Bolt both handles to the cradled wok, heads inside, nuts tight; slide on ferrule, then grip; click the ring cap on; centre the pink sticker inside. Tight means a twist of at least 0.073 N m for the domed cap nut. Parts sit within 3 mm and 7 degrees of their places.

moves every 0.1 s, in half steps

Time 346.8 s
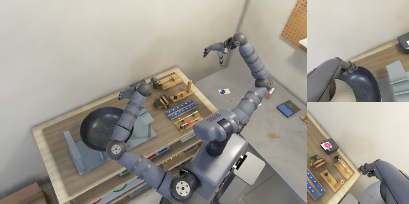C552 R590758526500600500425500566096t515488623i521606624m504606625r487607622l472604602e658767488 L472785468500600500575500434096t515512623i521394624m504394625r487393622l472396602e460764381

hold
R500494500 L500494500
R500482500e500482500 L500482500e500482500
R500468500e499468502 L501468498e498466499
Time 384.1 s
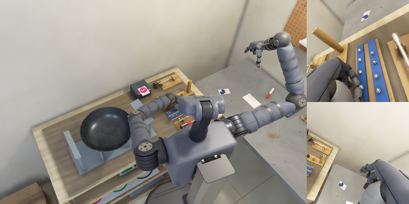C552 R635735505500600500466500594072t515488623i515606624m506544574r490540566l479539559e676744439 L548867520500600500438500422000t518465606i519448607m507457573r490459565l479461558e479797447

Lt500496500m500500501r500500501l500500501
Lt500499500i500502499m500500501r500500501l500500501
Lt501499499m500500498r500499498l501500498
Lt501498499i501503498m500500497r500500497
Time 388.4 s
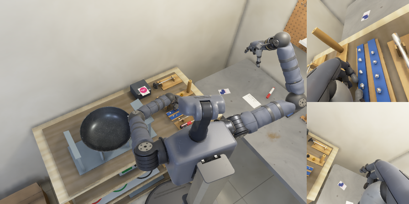C552 R635735505500600500466500594072t515488623i515606624m506544574r490540566l479539559e676744439 L548868520500600500438500422005t517468607i518438608m506457574r491460566l478461559e479797447

Li501505500
Li501505500
Li501505500
Lt500499500i500505500
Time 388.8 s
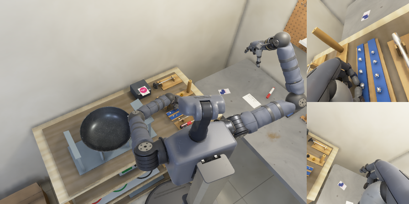C552 R635735505500600500466500594072t515488623i515606624m506544574r490540566l479539559e676744439 L548868520500600500438500422000t517463607i519445608m506457574r491460566l478461559e479797447

Lt500498500i500504500
Lt500497500
Lt500496499i500502499
Lt500495499
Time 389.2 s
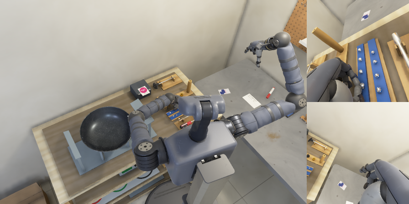C552 R635735505500600500466500594072t515488623i515606624m506544574r490540566l479539559e676744439 L548868520500600500438500422000t517461607i519448608m506457574r491460566l478461559e479797447

Lt501499499i501503498
Lt501499499m500500497r499500498l500500498
Lr499500497
Lt500498499m500500497r500500497l501500497
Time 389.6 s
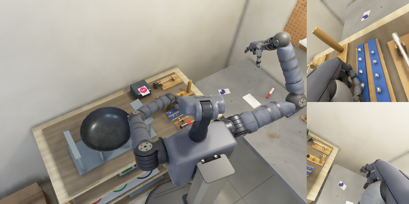C552 R635735505500600500466500594072t515488623i515606624m506544574r490540566l479539559e676744439 L548868520500600500438500422000t518461606i520449608m506457572r490460563l478461558e479797447

Li500502499m500500497r500499497
Ll500499498
hold
Lm500500499
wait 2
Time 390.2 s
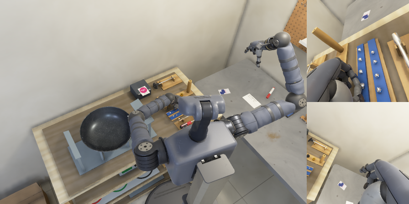C552 R635735505500600500466500594072t515488623i515606624m506544574r490540566l479539559e676744439 L548868520500600500438500422000t517460606i519449608m506457569r490459561l478460555e479797447

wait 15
L500498500t501497498i501504498m500499499r500500499l501500499
L500496500t501496498m500500498r500499498l501500498
Lm500500497r500499497
L500496500m500500497l500499498
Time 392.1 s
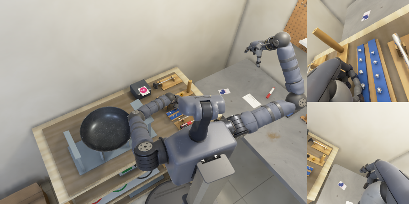C552 R635735505500600500466500594072t515488623i515606624m506544574r490540566l479539559e676744439 L548867520500600500438500422000t518460606i520450608m506456567r490458559l479460554e478797447

Li500504497m500500497r500499498l500499498
Lt500495497m500499498r500499498
Lm500499498
Ll500500499
hold
